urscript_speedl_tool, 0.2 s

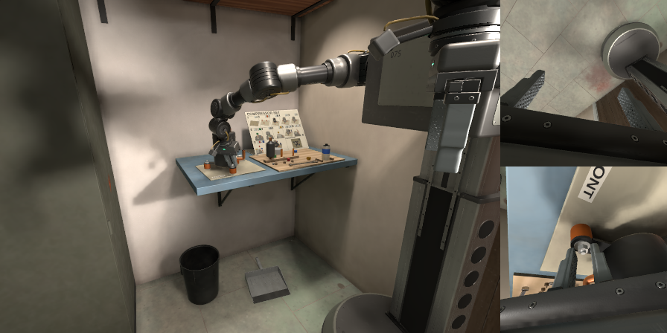R -93 302 1081, 19 89 41, -91 1 41, 22. L 247 73 299, 0 100 0, 53 0 85, 110. Base. Camera 356, -1 28 96, 100 3 0

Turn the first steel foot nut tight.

speedl(in_tool([-0.001, 0.001, -0.005, -0.90, 0.00, -1.69]), a=5) # right
rq_move(205) # right
speedl(in_tool([0.000, 0.000, 0.000, 0.00, 0.00, 0.00]), a=5) # left
rq_move(0) # left
set_base([0.000, 0.000, 0.00])
